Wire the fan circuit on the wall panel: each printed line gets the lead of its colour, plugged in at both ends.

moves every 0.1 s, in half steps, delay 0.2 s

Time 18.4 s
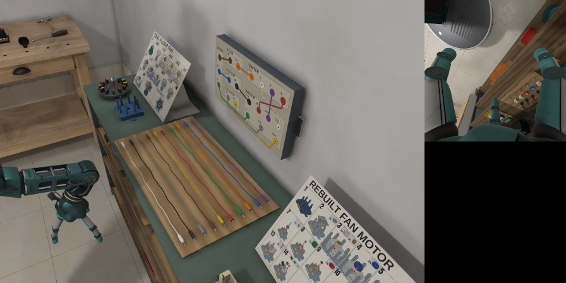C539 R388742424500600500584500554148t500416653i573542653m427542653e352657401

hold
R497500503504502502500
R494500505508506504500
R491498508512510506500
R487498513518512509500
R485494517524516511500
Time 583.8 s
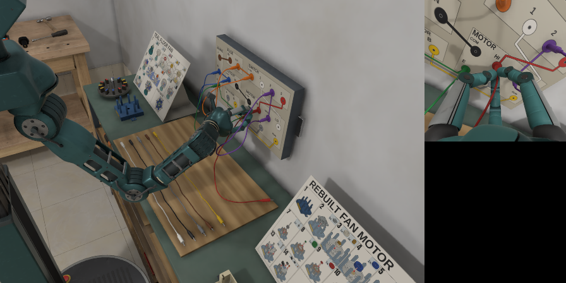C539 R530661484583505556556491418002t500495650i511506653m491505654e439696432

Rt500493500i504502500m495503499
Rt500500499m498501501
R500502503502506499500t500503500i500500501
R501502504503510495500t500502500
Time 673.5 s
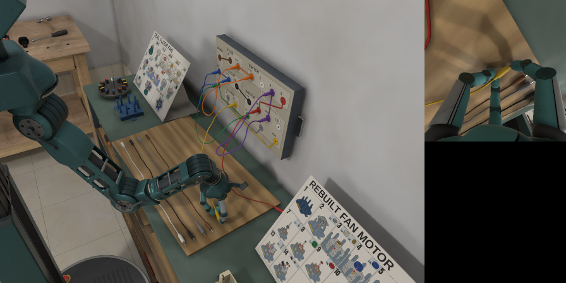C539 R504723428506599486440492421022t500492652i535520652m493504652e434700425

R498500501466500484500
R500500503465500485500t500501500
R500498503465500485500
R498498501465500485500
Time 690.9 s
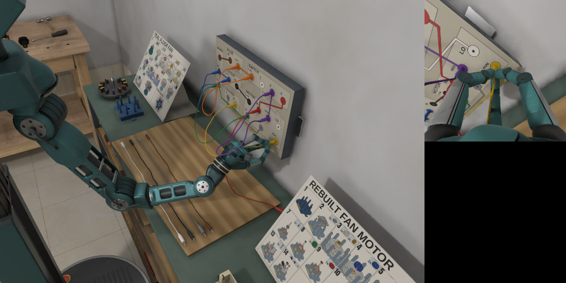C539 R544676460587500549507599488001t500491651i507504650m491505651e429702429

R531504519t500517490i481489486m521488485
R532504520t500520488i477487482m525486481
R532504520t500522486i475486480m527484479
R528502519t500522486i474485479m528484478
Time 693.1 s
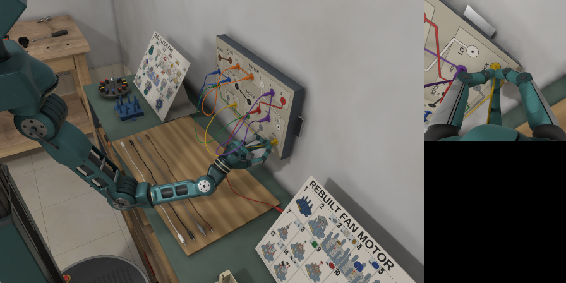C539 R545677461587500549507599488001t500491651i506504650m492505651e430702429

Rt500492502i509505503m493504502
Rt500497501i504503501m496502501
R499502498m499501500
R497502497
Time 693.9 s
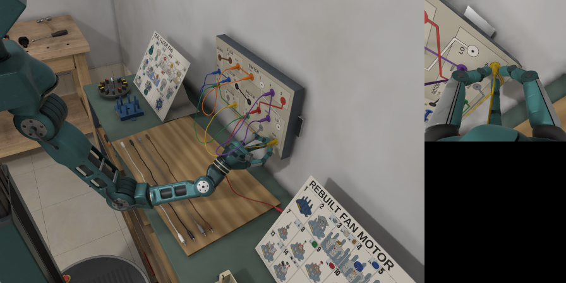C539 R544677460587500549507599488018t500483653i515509652m485509652e429702429

hold
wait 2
R503498503t500506500i496498500m504498500
R504498505
Rt500506500i496498500m504498500
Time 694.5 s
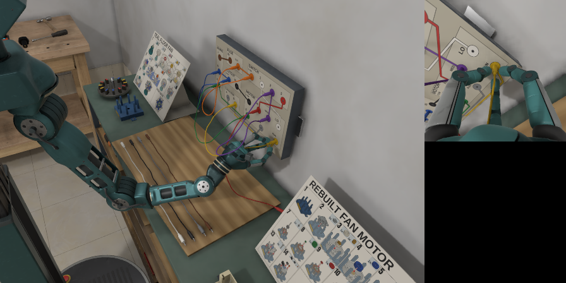C539 R544677460587500549507599488018t500483653i515509652m485509652e429702429

Ri496498500m504498500
Rt500507497i492496496m508496496
R500500500t500501500i498499500m502499500
R505500503m501499500
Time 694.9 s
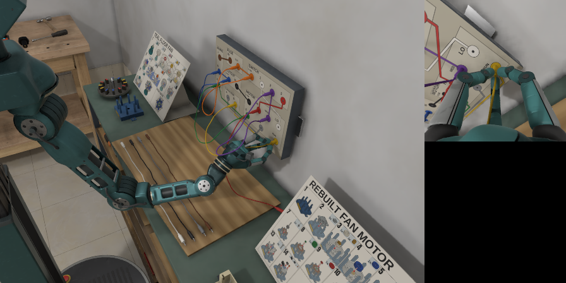C539 R545676461587500549507599488007t500490653i511506652m489506652e430702429

R509500505t500499500i500500501
R515500509m502499500
R519502511i499499500
R521502514
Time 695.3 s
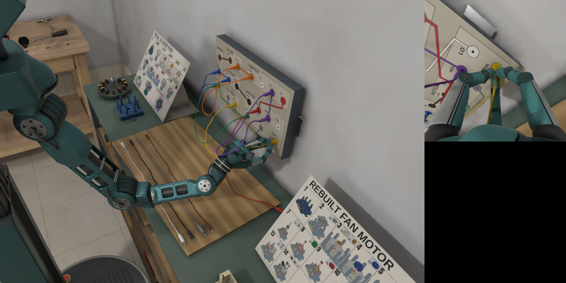C539 R545676461587500549507599488005t500490653i509505652m490506652e431702429

R525502515
R528502516m503498500
R519502511i497498500
Rt500502499i496498499
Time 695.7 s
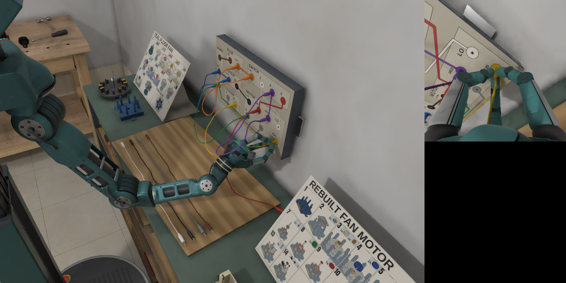C539 R547676462587500549507599488008t500489653i511506653m489506654e433700430

R501498502t500503499m505497498
Ri495497498
Rt500504499
Rm506497497
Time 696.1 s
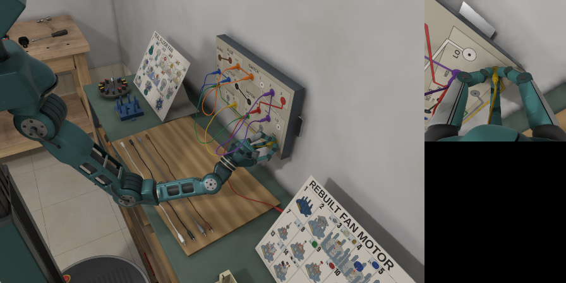C539 R550677464587500549507599488008t500488653i511506654m489506654e435699430

Rt500504498i495497497
Rt500505498m506496496
Ri494497496
R500500500t500505498m507496496
R499500498i493496496m507496496
R496500498t500505497
R495500497t500506497m508495495
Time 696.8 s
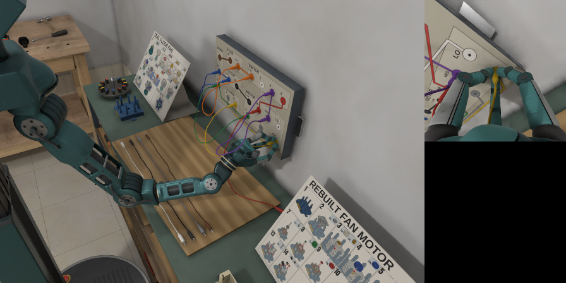C539 R550677464587500549507599488007t500489653i510506653m490506653e435699430

Ri492496496
R495498497
Rt500507497i492495495m509495495
hold
Ri491495495
Rt500507497
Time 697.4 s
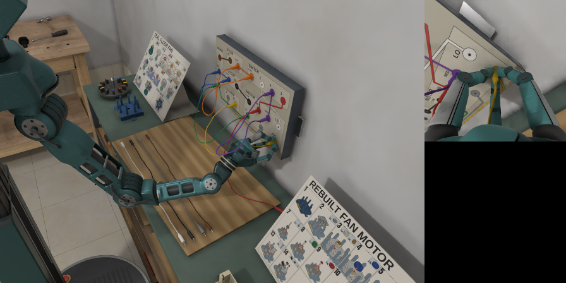C539 R549677464587500549507599488007t500489653i510506653m490506653e434700430

Rt500505497i493496495m507496495
Rt500500497i497499495m503498495
Rt500499496i498499495m502499494
Rt500498497i499499496
Rt500498498i500500497m501499497
Rt500498500i500500499m501500499
Rt500501500i498499499m502499499
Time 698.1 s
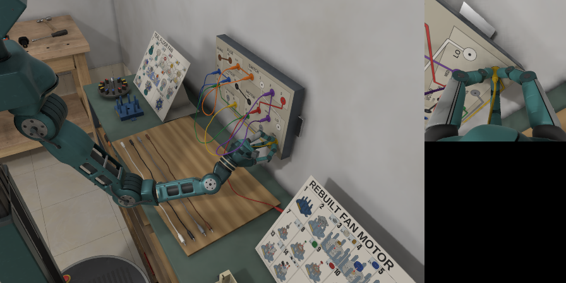C539 R549677463587500549507599488009t500487650i511506650m489506649e434700430

Rt500509497i488493494m511493494
Rt500519490i477487484m523487484
Rt500520488i475485481m525485481
Rt500513493i482489488m518489488
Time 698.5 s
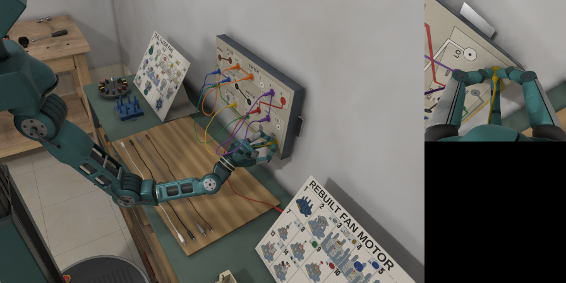C539 R549677463587500549507599488006t500488649i509505649m490506649e434700430

R496500498t500508496i488493493m512493493
R493500498t500506497i490494495m510494495
R487500493t500505497i491495495m509495495
R477498488t500506497
R461498477t500505498i491495496m509495496
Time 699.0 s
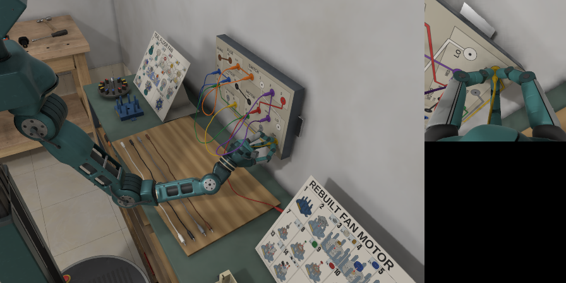C539 R549677463587500549507599488006t500489650i509505649m490506650e434700430

R446498469t500504499i493496497m507496497
R436498462t500501500i497498499m503498499
R430498459t500498501i502501501m498501501
R422500455t500496502i505503503m495503503
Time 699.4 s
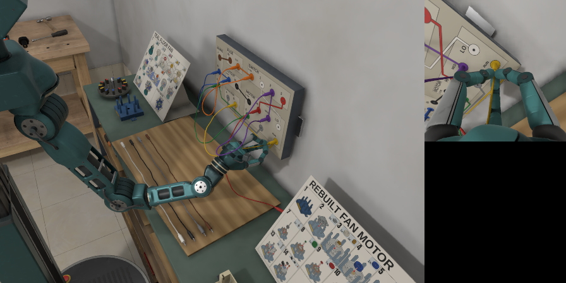C539 R541676459587500549506599488001t500490650i506504649m493504649e428703428

R417500451t500497502
R417500451
R420500452t500497501i505503501m497502501
R424508451499498498500i504502501
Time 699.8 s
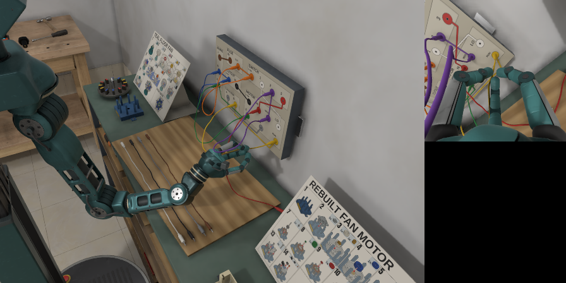C539 R524676450587500548506599488010t500486652i510506652m488507652e413709426

R433516449493494498500
R449518453485488497500
R467520462476480496500
R478520469470478498500
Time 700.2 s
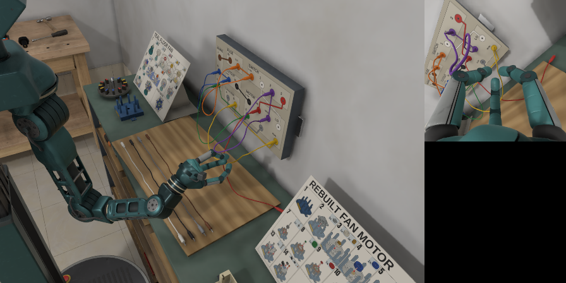C539 R509679440586501551508598484016t500484653i514508653m486508653e399712425

R483522473467478501500
R485520476468480505500
R488518479468480508500
R489518480468482511500
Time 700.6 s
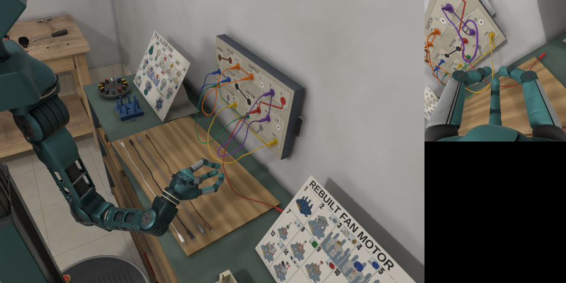C539 R503683434578513562512593465017t500483653i514508653m486508653e403711421

R492518481467484514500
R493518482467488516500
R493518485468490518500
R493518485470492520500
